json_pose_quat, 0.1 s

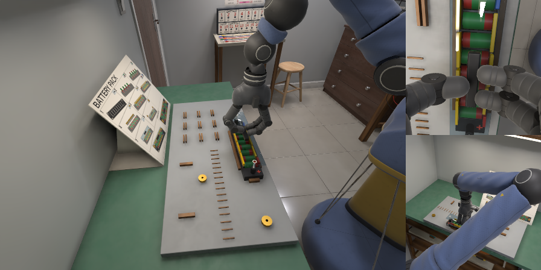R 551 -443 920, 5 -2 -100, -87 49 -5, 6, tips 0 -16 159, 15 13 160, -15 13 160. Base. Camera 930 -92 1332, -40 -66 -64, -83 55 -5
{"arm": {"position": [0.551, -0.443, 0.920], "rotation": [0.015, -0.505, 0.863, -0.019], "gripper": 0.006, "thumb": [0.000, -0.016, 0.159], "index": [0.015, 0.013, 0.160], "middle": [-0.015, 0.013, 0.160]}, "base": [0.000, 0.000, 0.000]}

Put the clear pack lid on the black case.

{"arm": {"position": [0.552, -0.442, 0.918], "rotation": [0.009, -0.505, 0.863, -0.017], "gripper": 0.000, "thumb": [0.000, -0.006, 0.153], "index": [0.015, 0.006, 0.156], "middle": [-0.015, 0.004, 0.156]}}
